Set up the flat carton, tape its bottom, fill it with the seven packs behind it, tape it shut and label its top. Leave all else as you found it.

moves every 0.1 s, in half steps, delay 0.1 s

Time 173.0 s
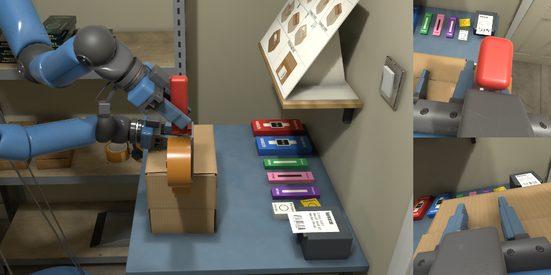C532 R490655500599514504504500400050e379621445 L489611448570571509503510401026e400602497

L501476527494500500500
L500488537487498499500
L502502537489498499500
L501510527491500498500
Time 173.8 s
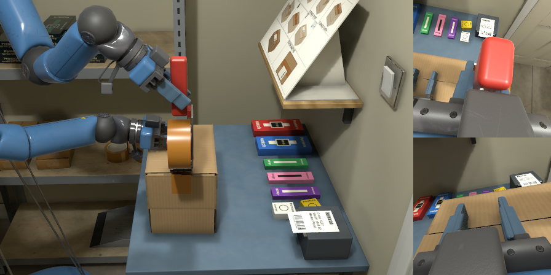C532 R490655500599514504504500400050e379621444 L489607459571571503503500400026e398607505

R501506496 L502506537
R496496495 L501506535502500501500
R484488496 L502506531
R466484497500500506500 L501504527
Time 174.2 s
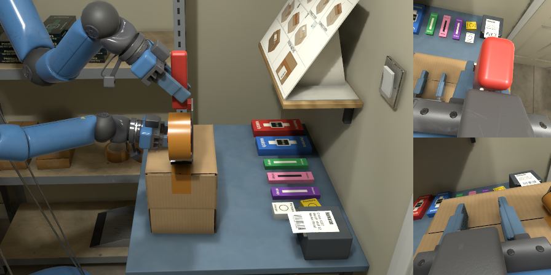C532 R489655500599515504504500400050e378621444 L489607467571571503503501400026e397610509

R443492495500500508500 L499504525
R431498496500500508500 L497504526
R442504499500500508500 L498502530496500499500
R463512500500500508500 L499502535492500500500
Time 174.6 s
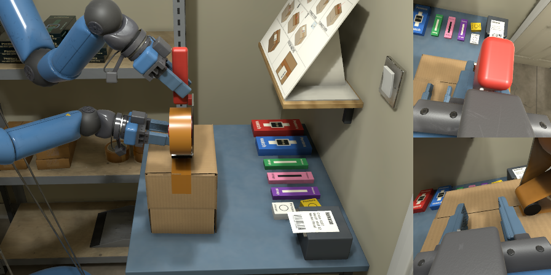C532 R478653499598521504504500400050e371623437 L489607473571571503503502400026e396611512

R484520500 L502502537490498501500
R496524501 L503502534492498500500
R500518500 L501502520
L502504506498500501500
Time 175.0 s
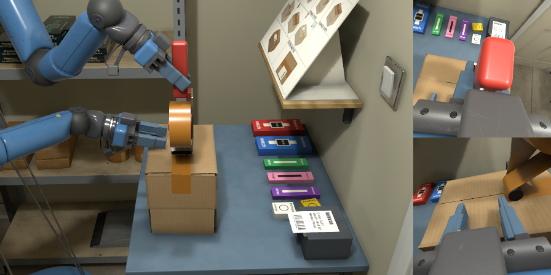C532 R473656499597523504504500400050e369623435 L488607480571570499504495400026e395613517

L502504499
hold
L503504503
L503502528492502502500
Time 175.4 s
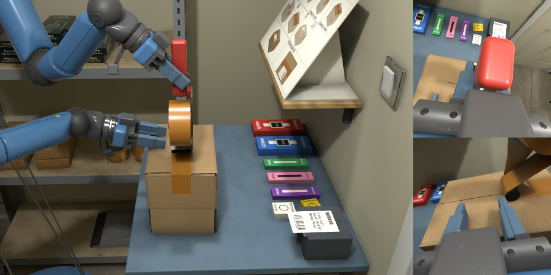C532 R473656499597522504504500400050e369623435 L488607481571570499504495400026e394614518

L503502557486502502500
L503502580482502501500
L502504593479500499500
L502506605477500500500
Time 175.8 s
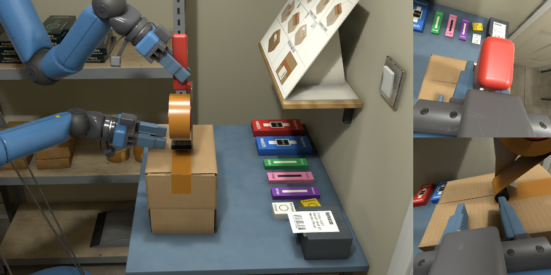C532 R473656499597522504504500400050e369623435 L488606491571570491502486401026e392616525

L501510612475500500500
L501514620471498500500
L501518626469498500500
L503526632467498501500
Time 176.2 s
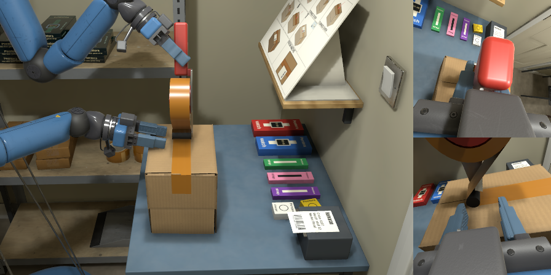C532 R473656499597522504504500400050e369623435 L487607515571566476501464407026e385620538

L504532629465498501500
L504536621467498501500
L503538609471498500500
L503540596473498499500
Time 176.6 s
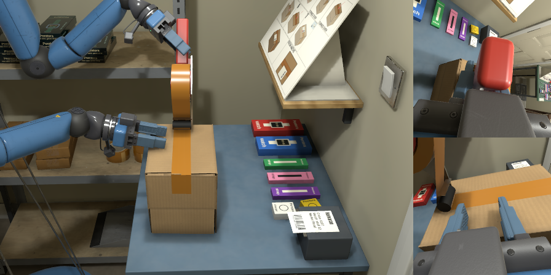C532 R473656499597522504504500400050e369623435 L487613542571555457501438422026e380621546

L502542584475498500500
L504544567482498501500
L504544546485500500500
L503534526485500500500
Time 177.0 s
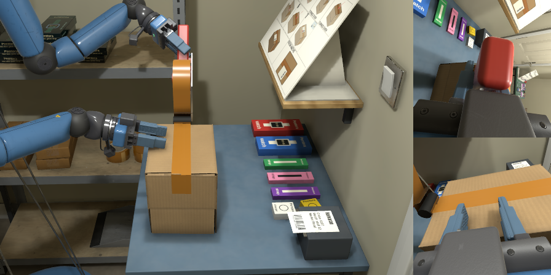C532 R473656499597522504504500400050e369623435 L486622561572545447501423436026e380620552

L501528512488498501500
L501518496490500501500
L503510487492500500500
L503510487
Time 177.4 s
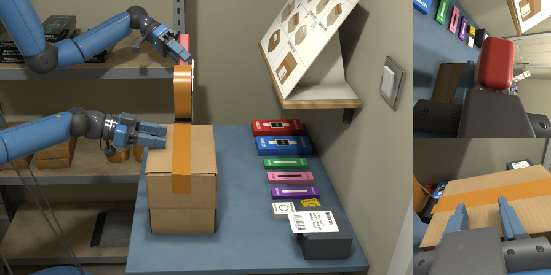C532 R473656499597522504504500400050e369623435 L486628564572541444501418442026e380620553

L501512489
L503516487498500501500
L502518483502500499500
L502512477506500500500
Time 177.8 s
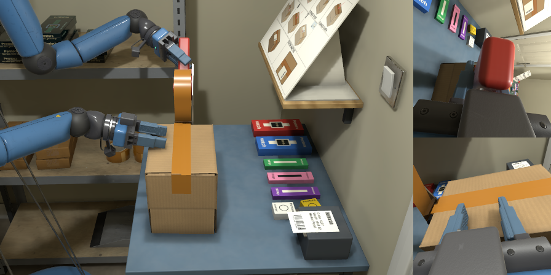C532 R473656500597522504504500400050e369623435 L486631562572542445502419441026e379620552

L502500470511500501500
L503484458519500501500
L502470446527500501500
L504462437532502502500
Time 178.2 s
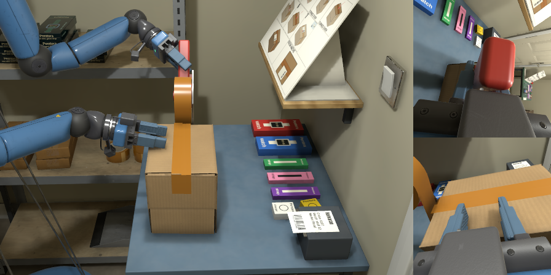C532 R473656500597522504504500400050e369623435 L487631557572549451502428430026e376621548

L504464437529502500500
L501480458515500500500
L501494481
hold
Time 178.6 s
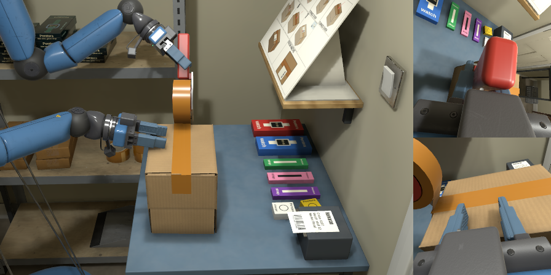C532 R473656499597522504504500400050e369623435 L487625546572560465502447415027e375622545

hold
L501496520487500497500
L502494547482498495500
L502492568482496495500
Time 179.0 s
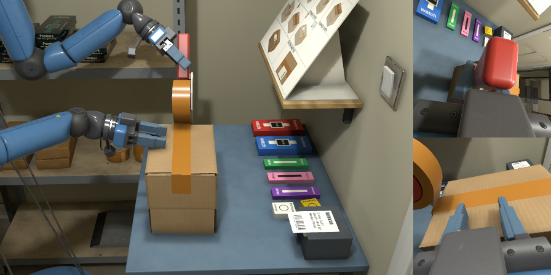C532 R473656499597522504504500400050e369623435 L487625547572558463502445417027e375622545

L501494579481494497500
L500510577472484503500
L501526566465470509500
L501542556460458513500
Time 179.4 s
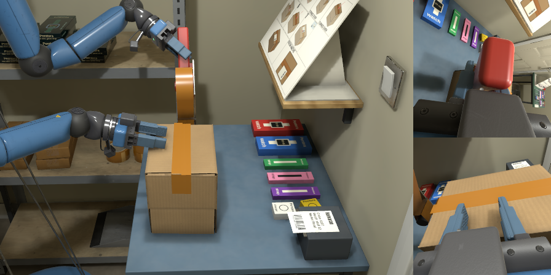C532 R473656499597522504504500400050e369623435 L487625563576551459506432427026e377621549

L499554548457452516500
L496560540455448516500
L495564536453446517500
L496568530449446518500
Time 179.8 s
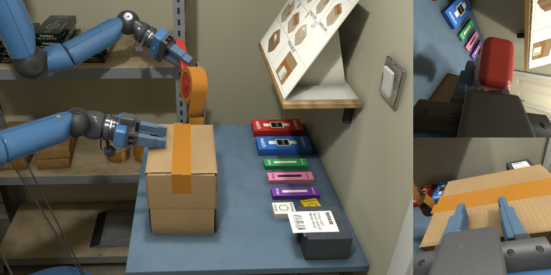C532 R473656499597522504504500400050e369623435 L486636575583548472535416459026e372622547

L496572522447448519500
L493572514447448519500
L492572508445448517500
L493574504444448515500
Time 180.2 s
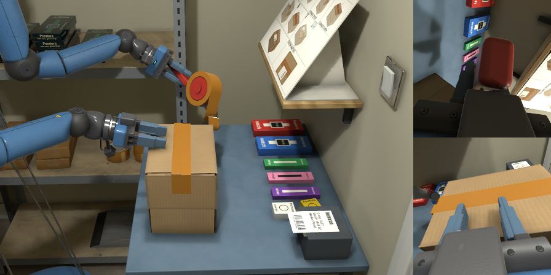C532 R473656499597522504504500400050e369623435 L485652581585552488553416512026e368622544

L492576500444448515500
L491574498446450515500
L493574496446450515500
L493574496446450515500
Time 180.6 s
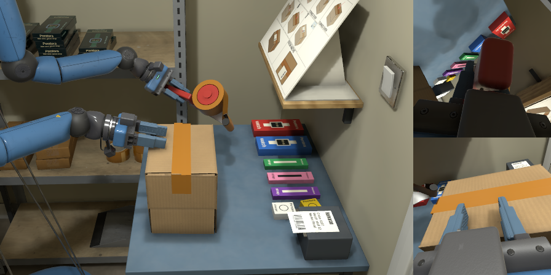C532 R473656499597522504504500400050e369623435 L483669581580560498546439564026e367623543

L491572496447452512500
L490570494449452512500
L492568494453454511500
L494564493459462509500
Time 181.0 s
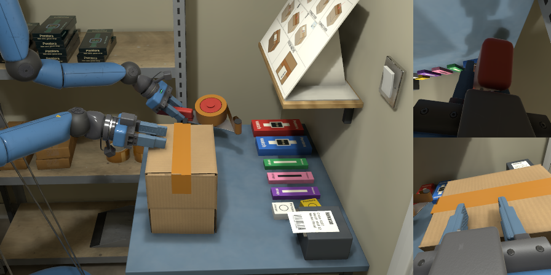C532 R473656499597522504504500400050e369623435 L480686581572569503519476595026e370622545

L494560493467468507500
L497552497482482503500
L499546498
L502530501
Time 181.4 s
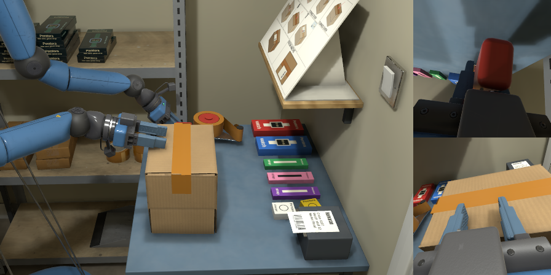C532 R473656499597522504504500400050e369623435 L479700580567575502497501600026e375621547

L500518500
L498512501
L498506501501498504500
hold
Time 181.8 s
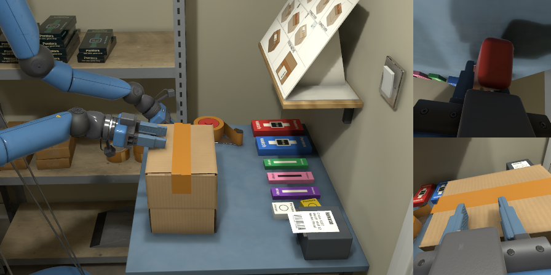C532 R473656499597522504504500400050e369623435 L479704580569573501497501600026e378621548

L500504500
R501516496500502506520 L502506499503500503540
R501510496 L502506499503500503540
R501500498 L502504501501500502540
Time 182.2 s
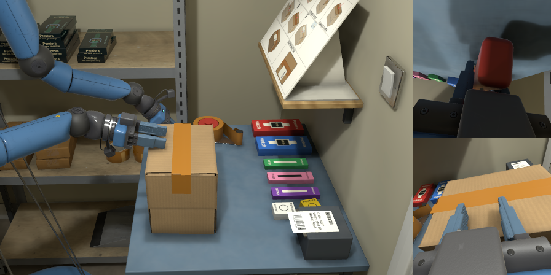C532 R473656499597522504504500400050e369623435 L479705580568573502496500600026e377621548

R503484497 L502502501501500502540
R505470495503500503500 L500498500501500502536
R506470478512508513500 L492490500
R509474456524516527500 L479482499
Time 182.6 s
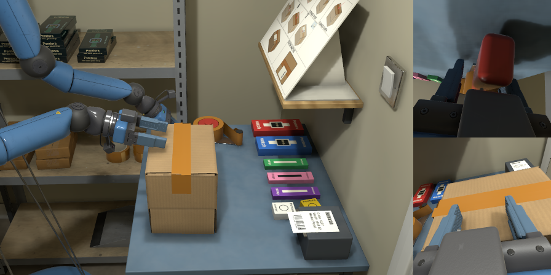C532 R473652499597525503503501400070e368623434 L480705580568573502496500600063e377621548

R512480439532520535500 L463462500
R514488430538524540500 L451446495500502500500
R515492424541526545500 L465446487498514501500
R516494423544526548500 L489456474498530499500
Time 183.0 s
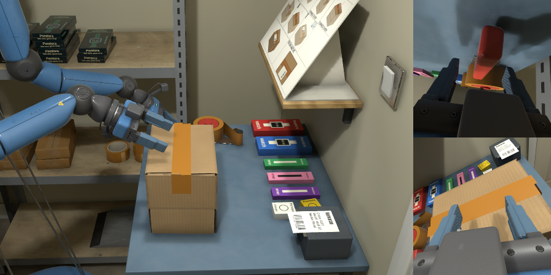C532 R476648486588548498486522404070e366623432 L472697579568573502497500600070e367622543

R517502427547524550500 L508464462495542497500
R516508429549524549500 L516472452493550496500
R513516434549526549500 L523476446492556494500
R510524439549524549500 L525482439492558494500
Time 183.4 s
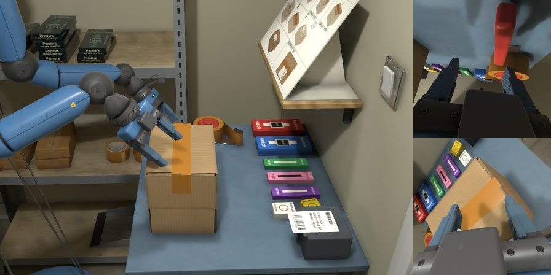C532 R479648469564576506456543421070e371623434 L472688571566572480526503596070e367622544

R511534447551524550500 L524482435492560492500
R511540456553524550500 L524482435490560492500
R509546464553522550500 L524484435490562492500
R509550473553522550500 L524484435490562492500
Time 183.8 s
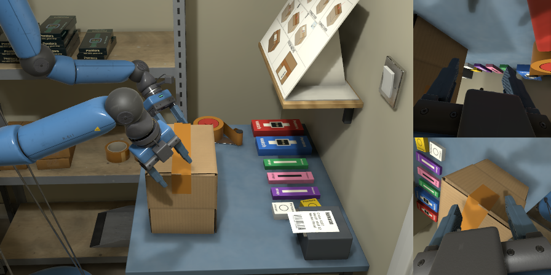C532 R482655457535589530426546451070e384621434 L477685558554566448566506575070e380620551

R508554483550522548500 L523484438492560492500
R506554492548520547500 L519484441492558492500
R504550501545518544500 L513484447492554494500
R504546505542516540500 L510484452495548495500
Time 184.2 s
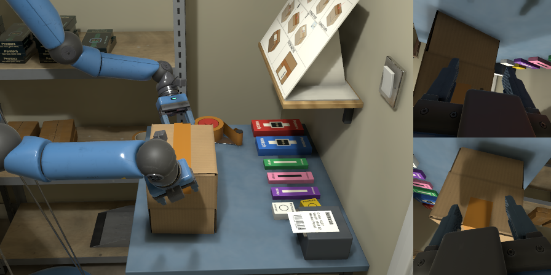C532 R484667453510579561406528480070e398617428 L482682544528560425592504538070e399613558

R502540508537516536500 L507484459496540495500
R500534508531514531500 L505484464496536495500
R498524507520510521500 L501488475499526496500
R499510502508504508500 L499492490
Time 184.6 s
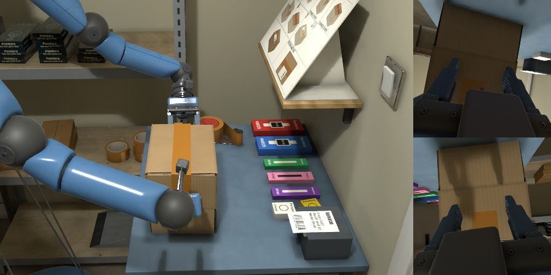C532 R485676455499559581400504496070e413609423 L484678534505556417600501506070e419599561

hold
hold
R496498501498500501500
hold
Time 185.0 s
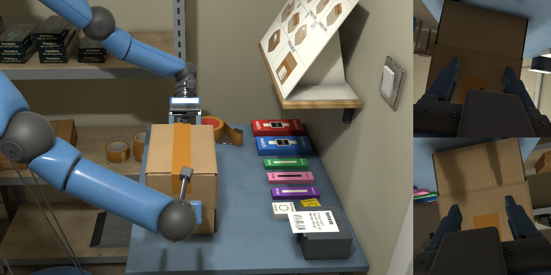C532 R485677455498556583400500498070e416608422 L484677533501556417600500502070e422597561

hold
L500500500
hold
hold
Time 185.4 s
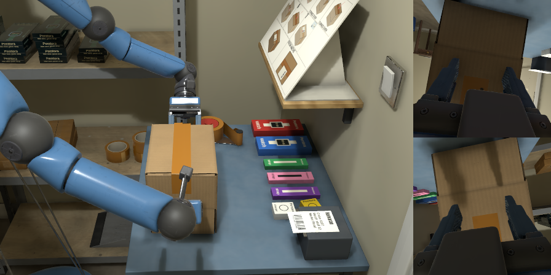C532 R485677455498556583400500498070e416608422 L484677533501556417600500502070e421598561

R499500502 L498500499
R501502512500498500500 L497504480500498500500
R502506522 L496506462
R502504522 L496504464
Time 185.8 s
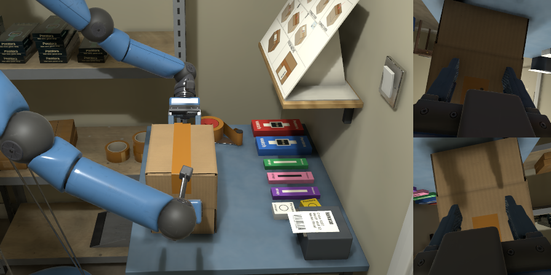C532 R484677456498556583400500498070e417607422 L483678531502556417600500502070e420599559

R501502518 L500500475499498498500
R500498515 L500498485
R497496513 L499498490
R495492512 L501492489
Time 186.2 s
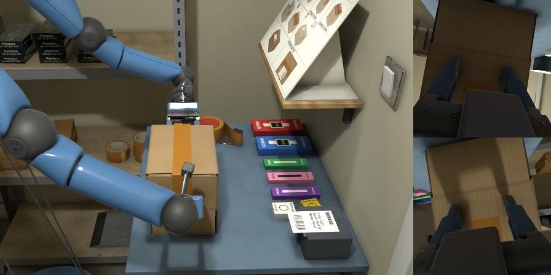C532 R485678460498556583400500498071e417608424 L483678526503556417600500503071e415604556

R494486510502496499500 L502482491
R494480510503496497500 L504476491497498497500
R494476510504496491500 L504474491495498491500
R497474511508496475500 L504474491493498475500
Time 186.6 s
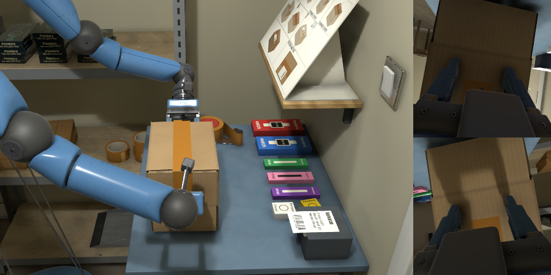C532 R486675460499556583400501498071e414609424 L483675526502556417600499502071e413606555

R497476511512496461500 L504476491491498459500
R495476512514494453500 L502476491489500451500
R493476512514492446500 L500476492487502445500
R490480515514492444500 L496478493489502443500
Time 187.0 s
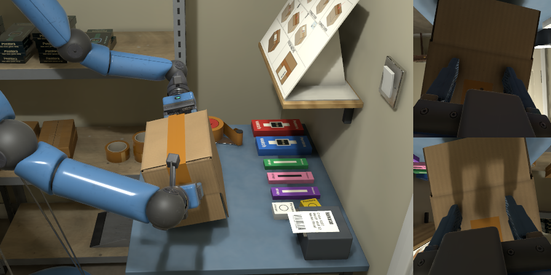C532 R486669460512549586404527498071e405614425 L483670526515549414596473502071e403612553

R486484516512492445500 L493482496489502445500
R481490515508492446500 L488486495491504444500
R478492516506492445500 L486490495495502443500
R473492516504494445500 L481490497497500443500
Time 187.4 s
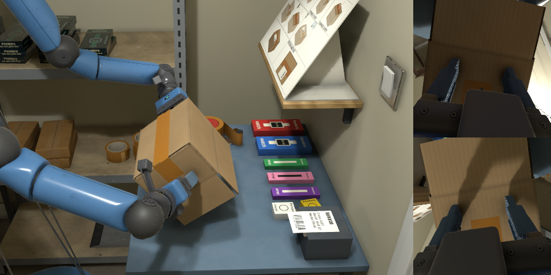C532 R484665461526533591423564499071e396618426 L481666526530534411577436501071e394616553

R471492514502496446500 L476488496499498444500
R469492515501498444500 L472488495499498444500
R466492513501498444500 L470488496499498444500
R462492514499498444500 L467488494499500444500
